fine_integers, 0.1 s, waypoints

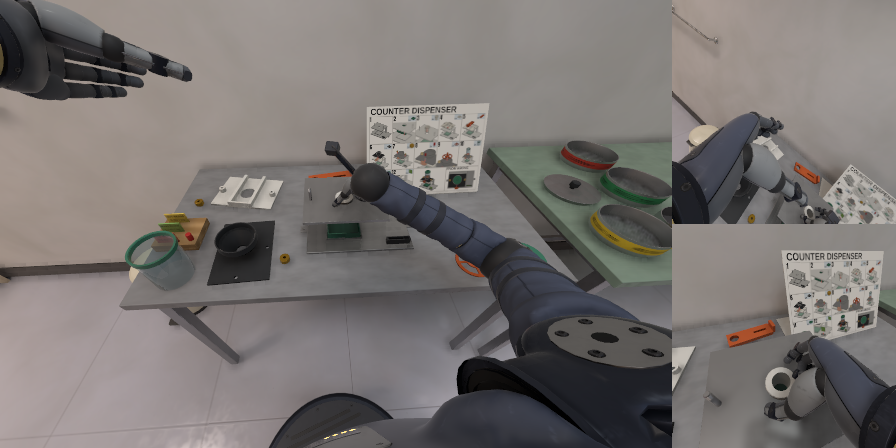R 597 -235 139, 44 31 -84, 58 -81 1, 47, tips 16 3 125, 15 87 125, 6 44 74, -10 40 64, -21 39 58. L 509 57 493, 46 -77 -44, -85 -52 2, 96, tips 15 12 123, 21 -106 124, 4 -106 125, -13 -107 122, -28 -104 102. Base. Head -21 47. Camera 125 -28 567, 64 -24 -73, -35 -94 0
59750,-23451,13941,-27292,-8756,-7996,4678,1552,338,12455,1457,8672,12536,618,4360,7385,-1008,4035,6360,-2133,3922,5812,50859,5672,49309,20107,-11113,12329,9600,1503,1196,12310,2112,-10563,12425,398,-10616,12531,-1257,-10690,12154,-2816,-10435,10223,0,0,0,-3623,8176

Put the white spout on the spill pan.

59580,-23389,14328,-27216,-8683,-7962,4684,1372,329,12450,1450,8695,12533,619,4358,7341,-1009,4032,6483,-2143,3938,5933,50845,5684,49308,20110,-11116,12326,9600,1503,1195,12310,2112,-10563,12425,398,-10616,12531,-1257,-10690,12154,-2816,-10435,10223,-1,-2,0,-3623,8176
